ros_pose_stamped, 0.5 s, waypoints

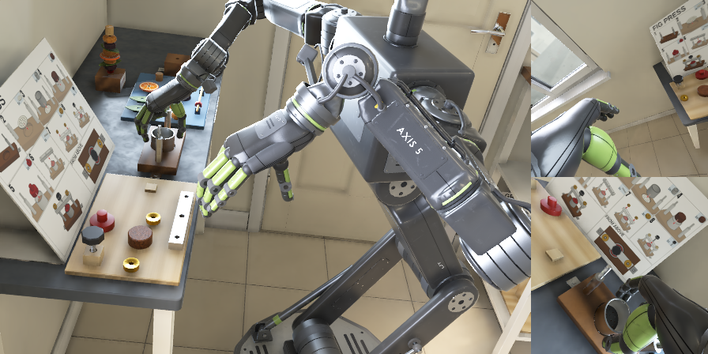R 437 -261 53, -1 0 -100, 100 3 -1, 66, tips 15 6 124, 24 87 125, 6 87 125, -10 42 57, -22 41 53. L 407 358 325, 0 -1 -100, -100 0 0, 96, tips 15 12 123, 21 -106 124, 4 -106 125, -13 -107 122, -28 -104 102. Base. Camera 613 987 806, -28 -78 -56, -96 26 13
right_pose: {position: {x: 0.4373, y: -0.2608, z: 0.0530}, orientation: {x: -0.698, y: -0.716, z: 0.002, w: 0.002}}
right_gripper: {position: 0.0661}
right_thumb: {thumb_x: 0.0148, thumb_y: 0.0057, thumb_z: 0.1243}
right_index: {index_x: 0.0239, index_y: 0.0868, index_z: 0.1251}
right_middle: {middle_x: 0.0060, middle_y: 0.0867, middle_z: 0.1250}
right_ring: {ring_x: -0.0100, ring_y: 0.0420, ring_z: 0.0572}
right_little: {little_x: -0.0222, little_y: 0.0413, little_z: 0.0528}
left_pose: {position: {x: 0.4069, y: 0.3579, z: 0.3250}, orientation: {x: 0.707, y: -0.707, z: 0.002, w: 0.001}}
left_gripper: {position: 0.0960}
left_thumb: {thumb_x: 0.0151, thumb_y: 0.0120, thumb_z: 0.1231}
left_index: {index_x: 0.0211, index_y: -0.1057, index_z: 0.1242}
left_middle: {middle_x: 0.0040, middle_y: -0.1062, middle_z: 0.1253}
left_ring: {ring_x: -0.0125, ring_y: -0.1069, ring_z: 0.1215}
left_little: {little_x: -0.0281, little_y: -0.1044, little_z: 0.1022}
base: {forward: 0.0000, left: 0.0000, turn_left: 0.000}

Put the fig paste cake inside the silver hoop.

right_pose: {position: {x: 0.4374, y: -0.2592, z: 0.0617}, orientation: {x: -0.698, y: -0.716, z: 0.002, w: 0.002}}
right_gripper: {position: 0.0679}
right_thumb: {thumb_x: 0.0149, thumb_y: 0.0046, thumb_z: 0.1243}
right_index: {index_x: 0.0238, index_y: 0.0875, index_z: 0.1251}
right_middle: {middle_x: 0.0060, middle_y: 0.0875, middle_z: 0.1250}
right_ring: {ring_x: -0.0099, ring_y: 0.0392, ring_z: 0.0638}
right_little: {little_x: -0.0211, little_y: 0.0391, little_z: 0.0581}
left_pose: {position: {x: 0.4066, y: 0.3579, z: 0.3251}, orientation: {x: 0.707, y: -0.707, z: 0.003, w: 0.001}}
